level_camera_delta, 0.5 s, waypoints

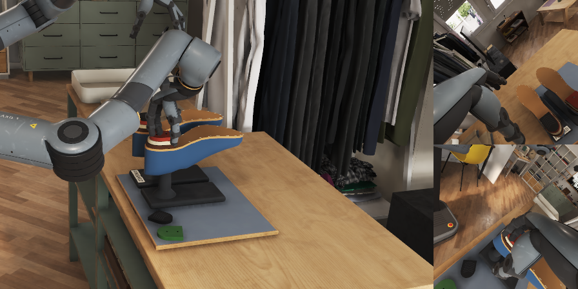R -84 510 1385, 1 100 -1, -60 2 80, 59, tips 17 9 123, 27 84 125, 6 85 125, -13 40 65. L -128 326 1613, 0 100 0, -97 0 -26, 96, tips 17 13 122, 29 -106 123, 6 -107 125, -18 -107 121. Camera 729, 3 36 93, 100 -7 0

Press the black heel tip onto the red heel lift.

R503596475499464501501t500500500i500500500m500500500r500500501 L500500501
